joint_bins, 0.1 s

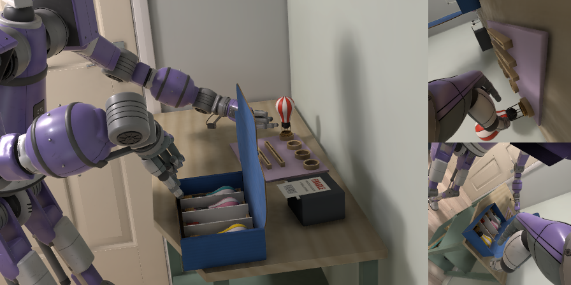R joints 71 54 -34 76 -74 95 74, 508 -301 271, 38 17 -91, -41 91 0, 18, tips 15 24 125, 15 70 126, 6 43 74, -10 40 66. L joints 17 55 -18 62 4 28 -30, 511 530 72, 85 46 -26, -48 88 0, 23, tips 15 -20 125, 15 -74 126, 7 -43 74, -10 -40 66. Torso joints 499. Base. Camera 928 -1326 815, -29 88 -39, 96 28 -9

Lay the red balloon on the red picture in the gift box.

128 128 128 128 128 128 128 46 128 128 128 128 128 128 128 128 128 128 128 128 141 125 120 114 123 134 132 65 128 128 128 128 128 128 128 128 128 128 128 128 128 128 128 128
